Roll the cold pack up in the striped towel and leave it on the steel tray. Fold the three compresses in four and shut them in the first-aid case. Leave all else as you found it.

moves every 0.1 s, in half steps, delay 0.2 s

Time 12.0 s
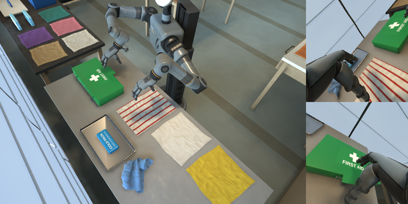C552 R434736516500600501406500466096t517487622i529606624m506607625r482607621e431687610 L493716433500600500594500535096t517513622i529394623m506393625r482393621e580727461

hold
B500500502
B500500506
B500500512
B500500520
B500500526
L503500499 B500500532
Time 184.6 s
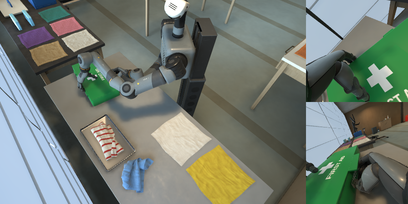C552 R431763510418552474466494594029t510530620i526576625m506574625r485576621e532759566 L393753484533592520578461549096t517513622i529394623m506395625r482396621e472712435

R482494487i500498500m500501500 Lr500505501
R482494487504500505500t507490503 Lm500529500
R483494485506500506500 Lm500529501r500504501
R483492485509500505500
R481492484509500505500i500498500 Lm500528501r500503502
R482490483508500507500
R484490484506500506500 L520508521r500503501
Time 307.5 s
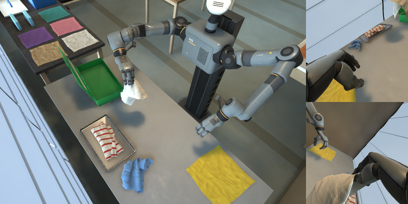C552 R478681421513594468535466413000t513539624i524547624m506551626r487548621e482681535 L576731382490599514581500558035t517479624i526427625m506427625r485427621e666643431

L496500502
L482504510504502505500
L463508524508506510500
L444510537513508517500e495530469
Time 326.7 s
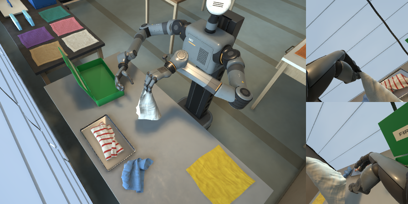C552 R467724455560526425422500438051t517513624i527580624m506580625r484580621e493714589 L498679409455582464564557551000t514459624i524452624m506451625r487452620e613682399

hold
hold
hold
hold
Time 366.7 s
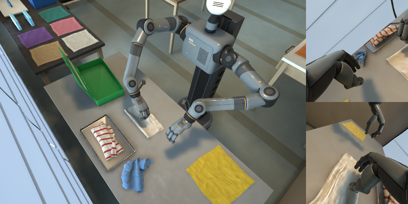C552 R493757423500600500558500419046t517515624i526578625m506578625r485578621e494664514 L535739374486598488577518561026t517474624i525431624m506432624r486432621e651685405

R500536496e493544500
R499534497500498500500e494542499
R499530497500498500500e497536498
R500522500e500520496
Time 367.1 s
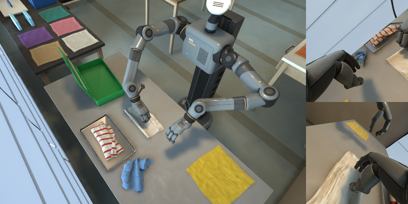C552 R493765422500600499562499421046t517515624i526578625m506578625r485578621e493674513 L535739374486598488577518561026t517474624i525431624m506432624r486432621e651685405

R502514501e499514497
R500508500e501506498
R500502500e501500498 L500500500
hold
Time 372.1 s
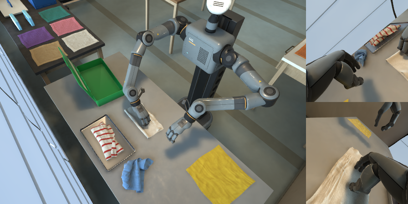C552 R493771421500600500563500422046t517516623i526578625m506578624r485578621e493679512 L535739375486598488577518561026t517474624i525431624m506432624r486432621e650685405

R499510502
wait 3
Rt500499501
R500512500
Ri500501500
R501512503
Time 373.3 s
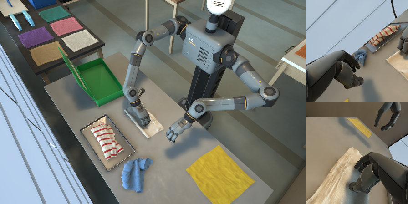C552 R493771421499600500562500422046t517516624i526579625m506578624r485578621e493679512 L535739374486598488577518561026t517474624i525431624m506432624r486432621e651685405

hold
Ri500495500m500495500r500495500
Rt500506500i499495500m500495500r500495500
R500510500i499494500m500495500r500495500
Rt500506499m500495500r500495500
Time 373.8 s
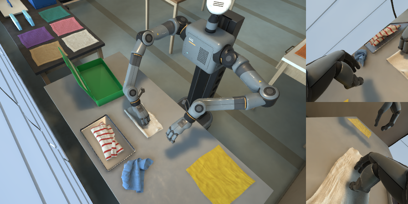C552 R493771421499600500562500422039t517518624i526574625m506572624r485572621e493679512 L535739375486598488577518561026t517474624i525431624m506432624r486432621e650685405

Rt500507499i499494499m500495500r500495500
Ri499494499m500495500r500495500
R501510503t500505500m500495500r500495500
Ri500496500m500495500r500495500
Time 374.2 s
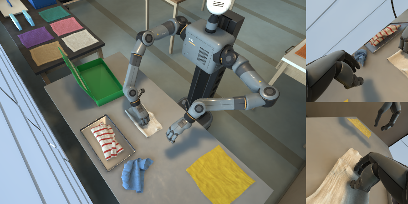C552 R493772421499600500562500422026t516524623i525567624m506565624r486565621e493679512 L535739374486598488577518561026t517474624i525431624m506432624r486432621e650685405

Rt501505500i500497500m500495500r500495500
Rt501505500i500497501m500495500r500495500
Rt501506500i500496500m500495500r500495500
Rt501506500i500496500m500495500r500495500
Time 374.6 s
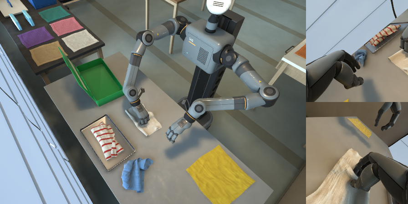C552 R493771421499600500562501422020t516526624i525564624m506560625r486560621e493679512 L535739375486598488577518561026t517474624i525431624m506432624r486432621e650685405

Rt500506500i499495500m500495500r500495500
R502512501t500507500i500495500m500495500r500495500
R502512501t500505500i500495500m500495500r500495500
Rt500502500i499494500m500494500r500495500
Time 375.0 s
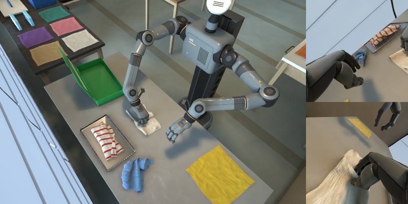C552 R493771421499600500562501422010t516530624i525559625m506554625r487554621e493679512 L535739375486598488577518561026t517474624i525431624m506432624r486432621e650685405

R502512501t501501499i499494500m500494499r500495500
Ri499494499
R502510501i499493498
Rt502515496m500497498
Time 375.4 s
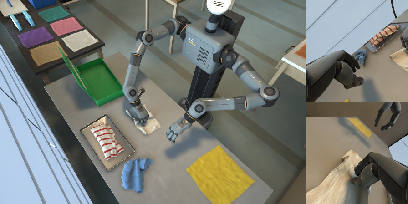C552 R493771421499600500562501422004t516530624i524552625m506548625r487548621e493679512 L535739374486598488577518561026t517474624i525431624m506432624r486432621e651685405

R501510503t503529490i499488494m500494496
Rt505540482i499482490m500490494
R502510501t506538481
hold
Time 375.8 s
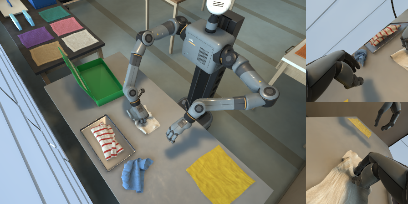C552 R493772421499600500562500422000t516535623i524550624m506549624r487547621e493679512 L535739374486598488577518561026t517474624i525431624m506432624r486432621e651685405

Rt506537481i498480489m500488493
hold
R502512501m500487493
hold
hold
R502510501
hold
R502512501t506537481
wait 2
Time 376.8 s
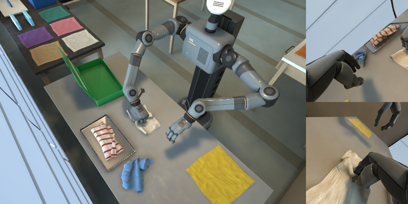C552 R493772421499600499562500422000t516535623i524550624m506549625r487547621e493679512 L535739375486598488577518561026t517474624i525431624m506432624r486432621e650685405

R502510501
hold
hold
R502512501
hold
hold
R502510501
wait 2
R500502500
R502502501
R503494502
R503482502i498479489
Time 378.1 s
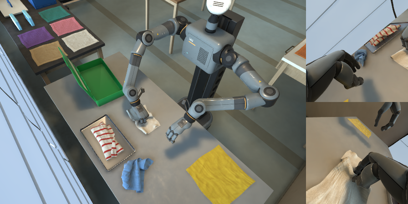C552 R493771421499600500562500422000t516536623i524550624m506549625r487547621e493679512 L535739374486598488577518561026t517474624i525431624m506432624r486432621e651685405

R502468501
R500460500501500498500
R500458500
R499460502
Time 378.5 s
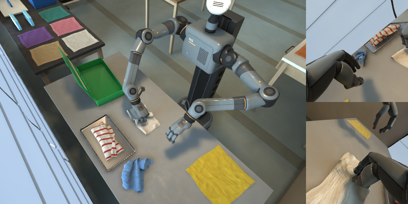C552 R493766421500600500562500422000t516536623i524550624m506549625r487547621e493674513 L535739374486598488577518561026t517474624i525431624m506432624r486432621e651685405

R501460503499498497500t506537481
R500460500e496484511
R500458500e496484511
R499458502
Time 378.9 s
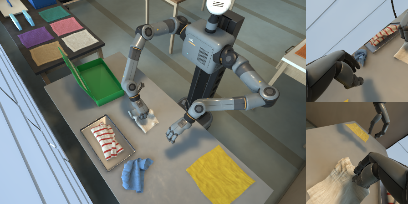C552 R493757422501600500563499422000t516536623i524551624m506549625r487547621e492669515 L535739374486598488577518561026t517474624i525431624m506432624r486432621e651685405

R502460501
R500460500
R500460500
R500458500
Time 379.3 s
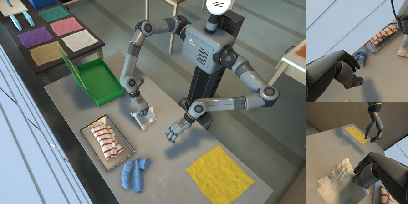C552 R493747422501600500563499422000t516536623i524551624m506549625r487547621e492664517 L535739374486598488577518561026t517474624i525431624m506432624r486432621e651685405

R502460501
R500458500
R500460500
R500460500
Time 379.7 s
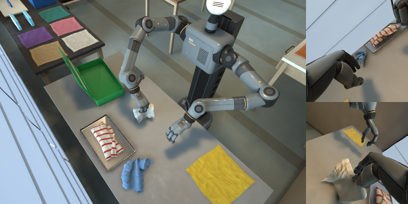C552 R493739422501600500563500422000t516536623i524551624m506549625r487547621e493659518 L535739374486598488577518561026t517474624i525431624m506432624r486432621e651685405

R502468501
R500472500
R500482500
R500488500
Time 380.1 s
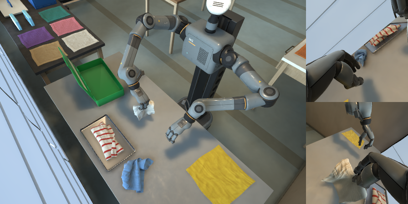C552 R493731422501600500563500422000t516536623i524551624m506549625r487547621e494655519 L535739374486598488577518561026t517474624i525431624m506432624r486432621e651685405

hold
hold
hold
hold
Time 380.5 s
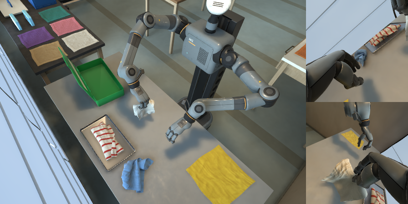C552 R493730422501600500563500422000t516536623i524551624m506549625r487547621e494654519 L535739374486598488577518561026t517474624i525431624m506432624r486432621e651685405

hold
hold
hold
hold
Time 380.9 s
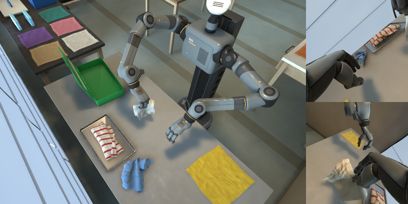C552 R493730422501600500563500422000t516536623i524551624m506549625r487547621e494654519 L535739374486598488577518561026t517474624i525431624m506432624r486432621e651685405

hold
hold
hold
hold
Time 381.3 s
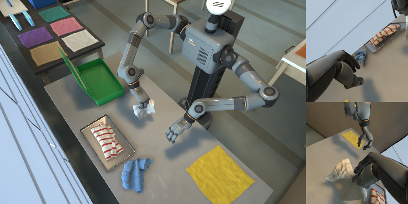C552 R493730422501600500563500422000t516536623i524551624m506549625r487547621e494654519 L535739374486598488577518561026t517474624i525431624m506432624r486432621e651685405

R498498503500502500500
R494496506500504500500
R488492512498506499500
R485490517498510499500
R478486522496514500500
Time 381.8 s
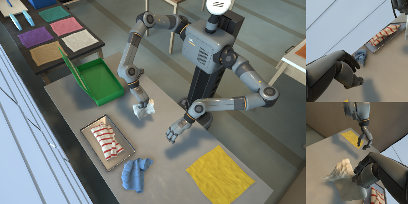C552 R493730422501600500562499421000t516536623i524551624m506549625r487547621e493653521 L535739374486598488577518561026t517474624i525431624m506432624r486432621e651685405

R473484526496516500500
R467480532497520498500
R463478539495522497500e483488557
R458476545495526497500e482488566
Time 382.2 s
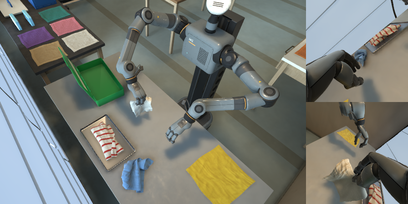C552 R486726428502600497550496414000t516536623i524551624m506549625r487547621e491649529 L535739374486598488577518561026t517474624i525431624m506432624r486432621e651685405

R451474548495530497500e488484567
R447476550492530498500
R449480551492530498500e491496571
R448486553495530497500i498478489
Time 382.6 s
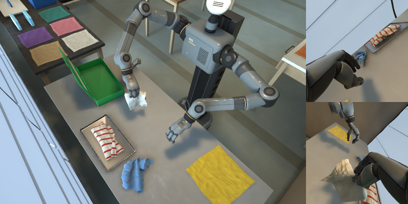C552 R476721438502600491531491405000t517536623i524551624m506549625r487547621e488647544 L535739374486598488577518561026t517474624i525431624m506432624r486432621e650685405

R446492552495530497500
R445496551494528499500e496510562
R445500554495524501500e494520561
R443500554496522502500e497518556
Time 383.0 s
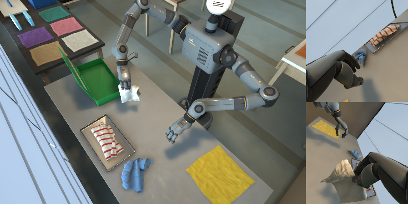C552 R465719449501599486509486401000t517536623i524550624m506549625r487547621e487647559 L535739374486598489577518561026t517474624i525431624m506432624r486432621e651685405

R443500554496522502500
R442500556496522500500
R442500556496524500500e505514547
R440500555496524502500e506516545
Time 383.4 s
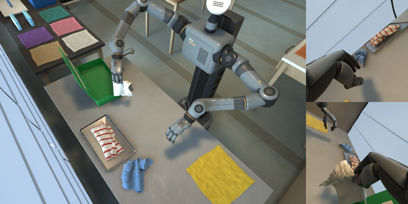C552 R454719460498599483495483402000t517536623i524550625m506549625r487547621e487650570 L535739374486598488577518561026t517474624i525431624m506432624r486432621e650685405

R437500556496522502500e505520542
R437500556495522501500e507516539
R438500559495524501500
R439500557496524502500
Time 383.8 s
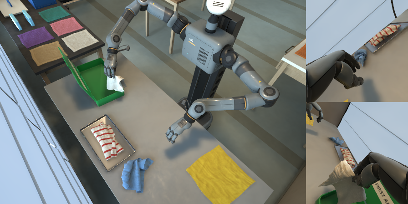C552 R440719472493598480478479405000t517536623i524550625m506549625r487547621e489654580 L535739374486598488577518561026t517474624i525431624m506432624r486432621e651685405

R439500557496522502500
R439500557495522501500e505516526
R439500557495524501500e505516524
R437500556496524502500
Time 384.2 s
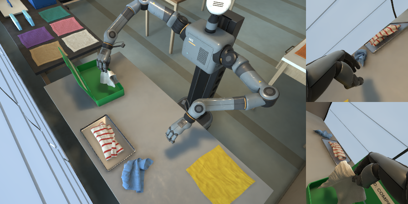C552 R426719484489597478462475411000t517536623i524550625m506549625r487547621e490656586 L535739374486598488577518561026t517474624i525431624m506432624r486432621e651685405

R440500555496522502500
R440500555496524500500
R440500555495524501500
R443500554495524504500
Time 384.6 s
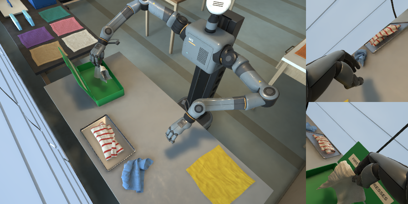C552 R413719496484596477447472420000t517536623i524550625m506549625r487547621e491659589 L535739374486598488577518561026t517474624i525431624m506432624r486432621e650685405

R443502554495522504500
R444510553494522506500
R447518550493522508500
R451524548492520509500
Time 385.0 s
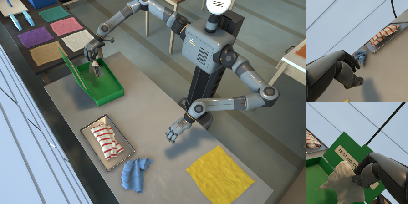C552 R400719508478595477435468431000t517536623i524550625m506548625r487547621e492661591 L535739374486598488577518561026t517474624i525431624m506432624r486432621e650685405

R456526544495518509500
R462526538496518507500
R468522530494514506500
R476520525497510505500
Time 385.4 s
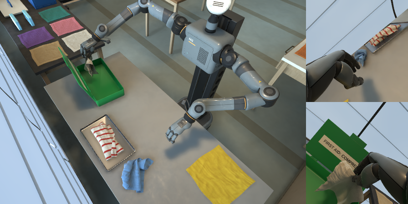C552 R389724518469592476428461443000t517536623i524550625m506548625r487547621e491667593 L535739374486598488577518561026t517474624i525431624m506432624r486432621e650685405

R482516519497508505500
R487508511498506503500
R493506508499504502500
hold
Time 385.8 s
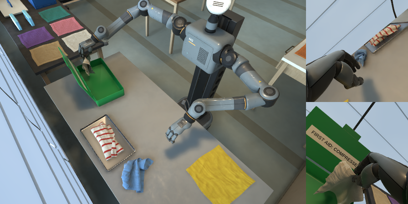C552 R384729523464590476425457450000t517536623i524550625m506548625r487547621e490673594 L535739374486598488577518561026t517474624i525431624m506432624r486432621e650685405

hold
hold
hold
hold
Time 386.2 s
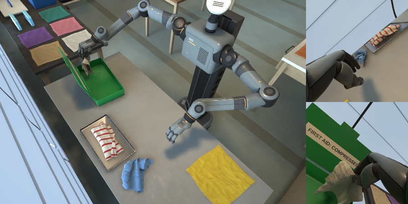C552 R383729524464590476425456451000t517536623i524550625m506548625r487547621e491673594 L535739374486598488577518561026t517474624i525431624m506432624r486432621e650685405

hold
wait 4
R498500499
R497502498
R496504495
